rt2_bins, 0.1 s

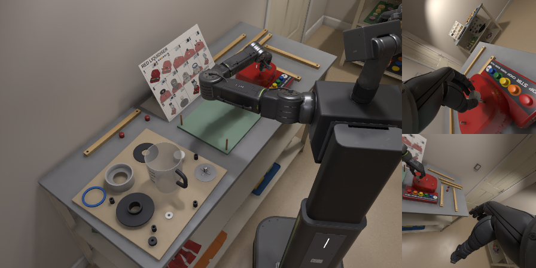R 449 -154 1286, 0 0 -100, 94 35 0, 81, tips 13 -10 103, 18 89 104, 3 90 105, -11 90 102, -24 88 86. L 568 268 1007, 22 10 -97, -81 57 -13, 15, tips 13 -24 105, 20 -53 105, 5 -51 105, -8 -36 47, -18 -35 43. Base. Camera -821 391 2051, 67 9 -74, 11 -99 -1

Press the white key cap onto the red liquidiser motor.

0 128 128 128 128 128 128 0 128 128 128 128 128 128 128 128 128 128 128 128 128 128 128 137 116 124 127 128 113 253 128 128 128 128 128 128 128 128 128 128 128 128 128 128 128 128 128 128
